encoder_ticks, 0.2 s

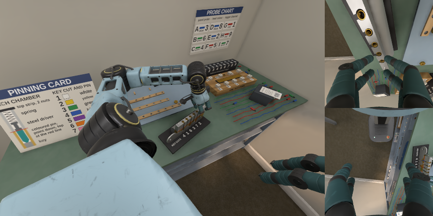R joints 127 29 -82 115 131 -98 2, 282 -43 365, 0 0 -100, 0 100 0, 112, tips 19 -66 131, 19 66 131, -19 66 131, -19 -66 131. L joints 37 76 -36 120 -107 79 116, 471 320 141, 34 -7 -94, 21 98 0, 22, tips 18 19 131, 19 -19 131, -19 -18 131, -19 19 131. Torso joints 729. Base. Head 59 47. Camera 94 70 579, 35 58 -73, 86 -51 0
3498,2374,1121,3358,3544,932,2072,112,19,-66,131,19,66,131,-19,66,131,-19,-66,131,2472,2912,1638,3411,826,2947,3369,22,18,19,131,19,-19,131,-19,-18,131,-19,19,131,729,0,0,2048,2721,2583

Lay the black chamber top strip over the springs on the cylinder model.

3500,2374,1122,3356,3545,930,2072,112,19,-66,131,19,66,131,-19,66,131,-19,-66,131,2522,2917,1633,3413,857,2981,3368,22,18,19,131,19,-19,131,-19,-19,131,-19,19,131,727,0,0,2048,2721,2583
